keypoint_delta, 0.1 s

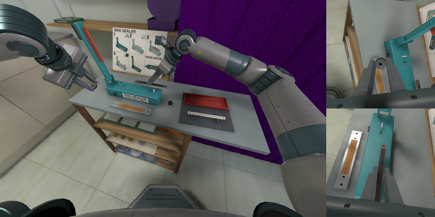R -69 331 501, -60 78 18, 29 -1 96, 15. L -309 280 397, -9 85 52, 32 -47 82, 26. Base. Camera 449, 0 74 68, 100 0 0

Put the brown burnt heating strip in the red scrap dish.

R569501492503500510494500483 L500500500491512478508488521 B500500500
